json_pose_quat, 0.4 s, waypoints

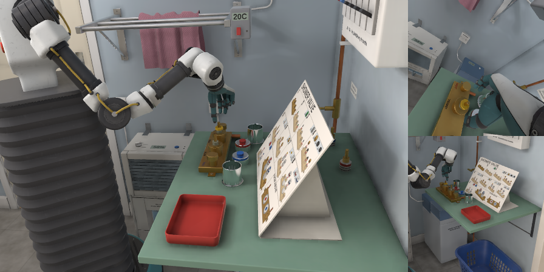R 517 -264 129, 1 0 -100, 72 70 0, 69, tips 15 5 124, 24 88 125, 6 89 126, -10 40 66, -22 39 59. Base. Camera 28 -1309 592, 34 84 -43, 91 -41 -7
{"arm": {"position": [0.517, -0.264, 0.129], "rotation": [0.004, 0.389, 0.921, -0.001], "gripper": 0.069, "thumb": [0.015, 0.005, 0.124], "index": [0.024, 0.088, 0.125], "middle": [0.006, 0.089, 0.126], "ring": [-0.010, 0.040, 0.066], "little": [-0.022, 0.039, 0.059]}, "base": [0.000, 0.000, 0.000]}

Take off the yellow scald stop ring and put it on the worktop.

{"arm": {"position": [0.515, -0.264, 0.115], "rotation": [-0.001, 0.386, 0.922, -0.001], "thumb": [0.015, 0.004, 0.124], "index": [0.024, 0.087, 0.125], "ring": [-0.010, 0.040, 0.065], "little": [-0.022, 0.040, 0.058]}, "base": [0.000, 0.000, 0.001]}
